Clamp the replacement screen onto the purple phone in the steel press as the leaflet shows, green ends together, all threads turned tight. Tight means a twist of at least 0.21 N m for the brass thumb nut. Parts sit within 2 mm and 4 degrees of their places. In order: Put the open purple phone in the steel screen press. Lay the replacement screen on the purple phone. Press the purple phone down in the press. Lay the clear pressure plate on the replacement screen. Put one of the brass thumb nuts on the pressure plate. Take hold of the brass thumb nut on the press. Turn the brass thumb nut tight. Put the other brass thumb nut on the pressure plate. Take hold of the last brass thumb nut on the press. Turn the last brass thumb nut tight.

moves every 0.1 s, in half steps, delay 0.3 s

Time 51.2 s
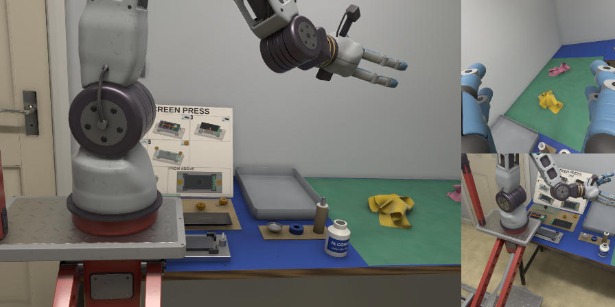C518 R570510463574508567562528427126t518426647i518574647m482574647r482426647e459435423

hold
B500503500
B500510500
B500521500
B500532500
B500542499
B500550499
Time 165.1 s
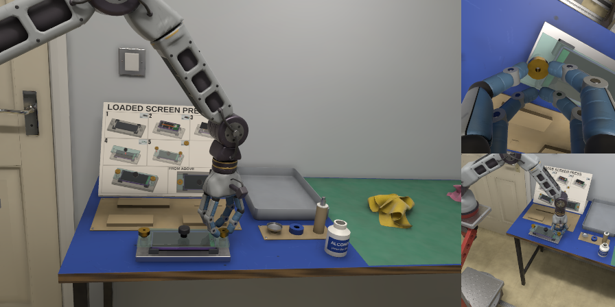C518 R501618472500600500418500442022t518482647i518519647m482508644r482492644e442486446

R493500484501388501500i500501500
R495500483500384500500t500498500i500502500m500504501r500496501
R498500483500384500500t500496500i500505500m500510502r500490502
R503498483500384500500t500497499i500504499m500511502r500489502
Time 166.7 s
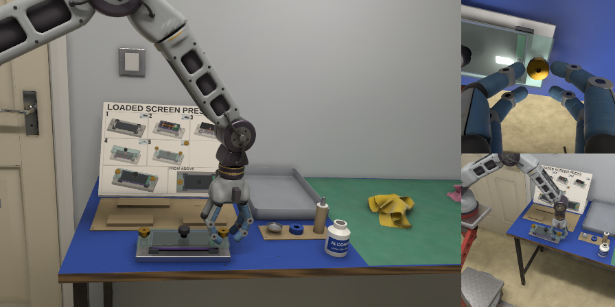C518 R505618464500600499585500553031t518477647i518523646m482522646r482477646e444488441

R504500518500386500500
R501500518500384500500
R497500517500384500500
R491500517500384500500
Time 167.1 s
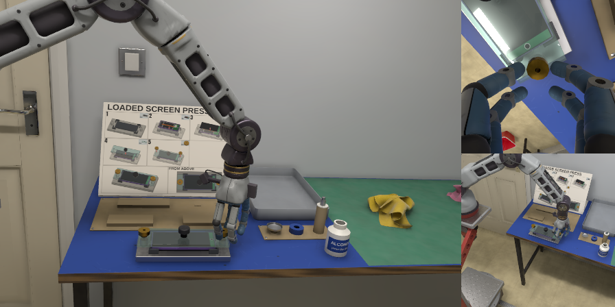C518 R508618467500600500518500598031t518477647i518523646m482522646r482477646e445489443

R490500515501384501500
R487500512501384501500
R486500508500384500500
R483500505500386500500
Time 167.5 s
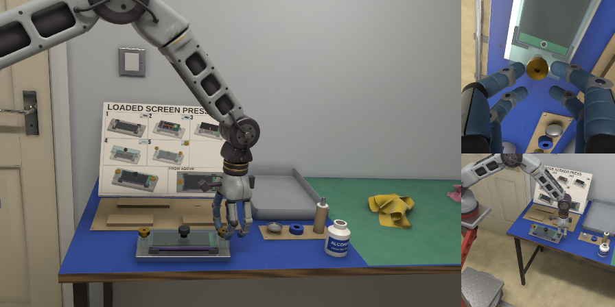C518 R507618470500600499446501584031t518477647i518523646m482522646r482477646e444490445

R483500502500398500500
R486500500501416501500
R494500500500450500500
R499500499
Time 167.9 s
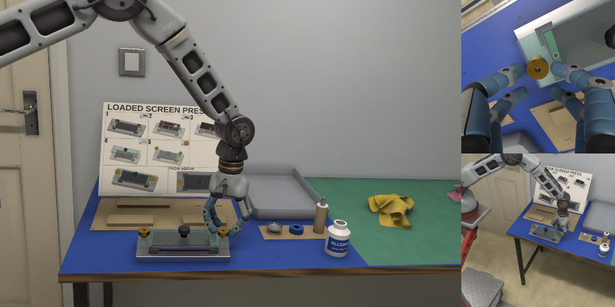C518 R503618473500600499400500506031t518477647i518523646m482522646r482477646e442488446

hold
hold
R500500500501506501500t500502500i500499500m500499500r500501500
R503500500500512500500t500505500i500495500m500495500r500505500
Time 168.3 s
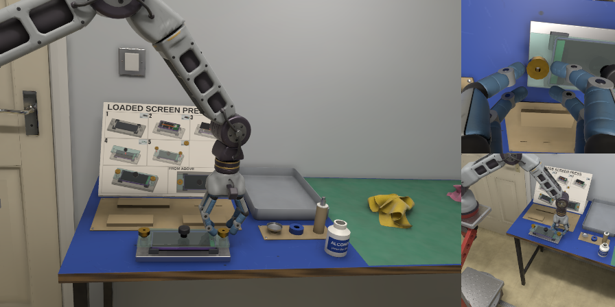C518 R502618472500600499403500476031t518477647i518523646m482522646r482477646e442487446

R506500500500528500500t500508500i500492500m500492500r500508500
R507500502500548500500t500505500i500490500m500494500r500510500
R513500499500580500500t500499500i500501500m500495500r500505500
R517502498500606500500t500502499i500498499m500498500
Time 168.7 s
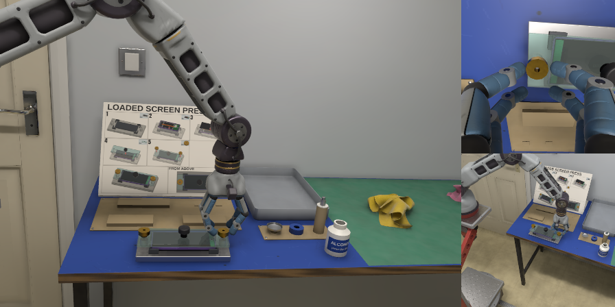C518 R502618472500600499402500482026t518479647i518521646m482520646r482479646e442488446

R517502492500618500500t500513496i500484494m500487495r500512495
R514500489500618500500t500523491i500469486m500474487r500525487
R513500488499618499500t500529486i500460478m500467479r500533479
R510500485499620499500i500461478m500475484r500525484
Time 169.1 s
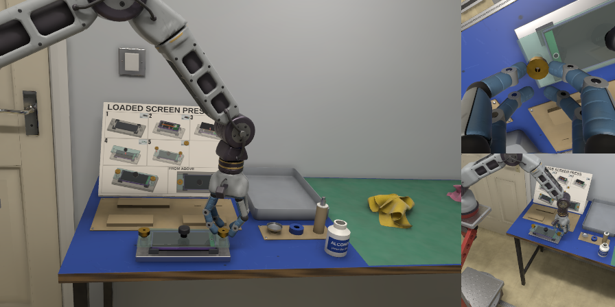C518 R505618472500600500410500544024t518480647i518520647m482514646r482486646e444489445

R506500483500620500500t500528486i500461478m500475484r500526484
R502500482500620500500t500529485
R498500483500620500500
R493500484500620500500
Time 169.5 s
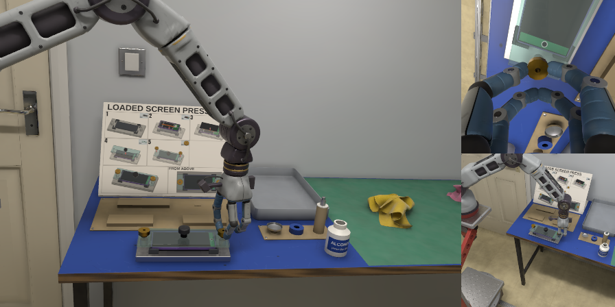C518 R508618469500600500475500597020t518482647i518518646m482505642r482495642e445490444

R490500484500620500500
R488500487500620500500
R485500490500620500500
R483500494500620500500
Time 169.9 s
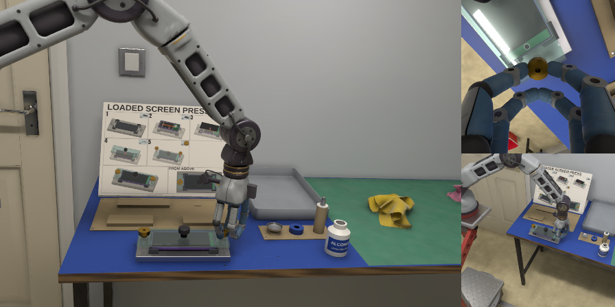C518 R507618465500600500559500581020t518482647i518518646m482505642r482495642e445488442

R482498498499620501500
R482498501499618501500
R483500505499610499500
R487500507499598499500
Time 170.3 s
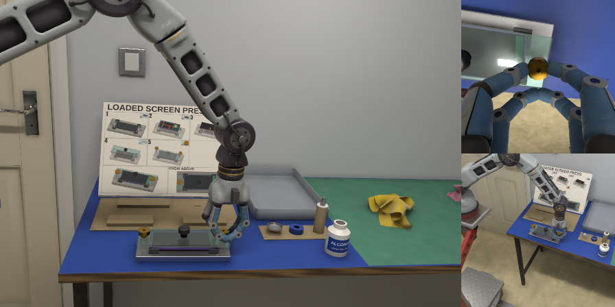C518 R503618463500600500600500507020t518483647i518518646m482505642r482495642e443486441

R490500507500584500500
R493500507500568500500
R496500504500540500500
hold
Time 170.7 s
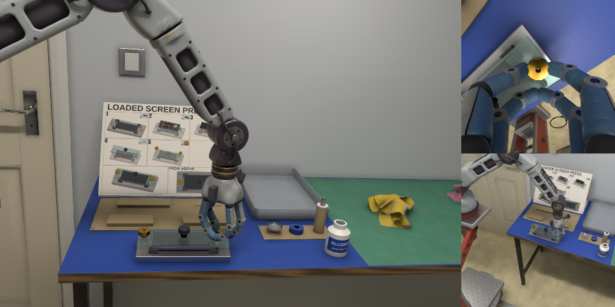C518 R500618465500600500577500436020t518483647i518518646m482505642r482495642e442485442

hold
hold
R497500503500522500500
R497500506500542500500
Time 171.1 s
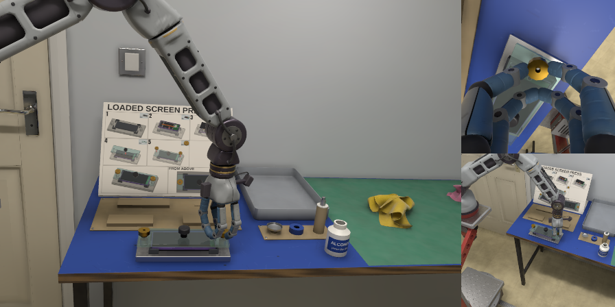C518 R500618465500600500559500420020t517483647i518518646m482505642r482495642e442485443

R497500506500548500500
R497500506500546500500
R498498504500530500500
hold
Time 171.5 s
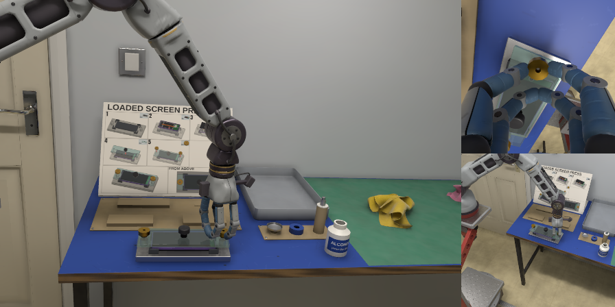C518 R499618466500600500543500410020t517483647i518518646m482505642r482495642e442485443

hold
R499500499500498500500t502522490i499469485m500480489r500520488
R499500499500492500500t501508498i500489497m500493497r500507497
R500500497500486500500t500499500i500500501m500499500r500500501
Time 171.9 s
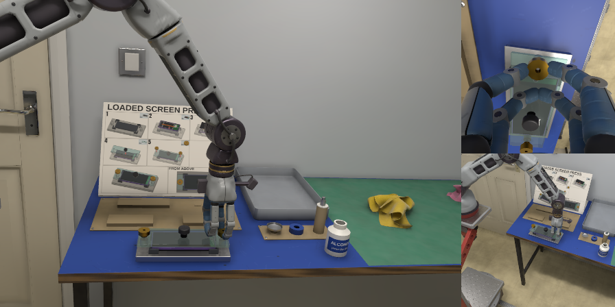C518 R499618467500600500528500404020t517483647i518518646m482505642r482495642e441485443

R500500497500484500500i500501500m500500499r500499500
R500500497500488500500t499499499m500500499
Ri500500499m500500499r500500499
Rt500498500i500502500m500502500r500498500
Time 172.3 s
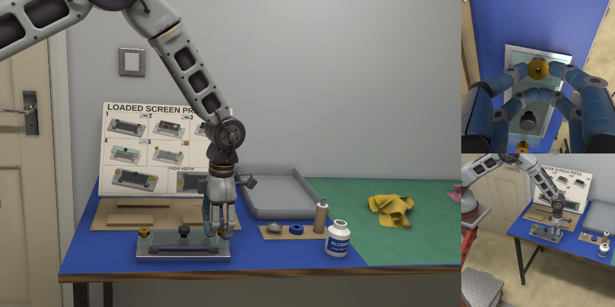C518 R499618466500600500535500406023t517481647i518520647m482506643r482494644e441484443

Rt501494500i500506499m500510501r500490501
Rt501491500i500509499m500516503r500484502
Rt501494500i500506500m500516503r500484503
Rt501498500i500502500r500489502
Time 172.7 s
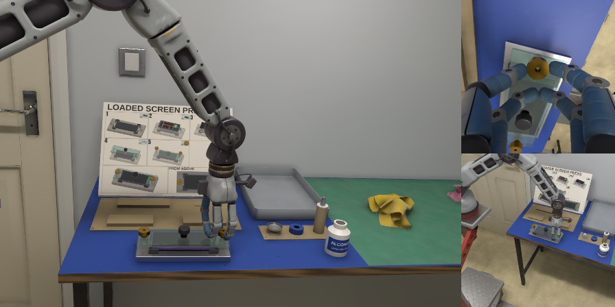C518 R499618466500600500539500408027t517479647i518521647m482508643r482492643e441484443

Rt501501500m500506501r500494501
Rm500503501r500497501
hold
R500492500t500497500i500502500m500504500r500496500
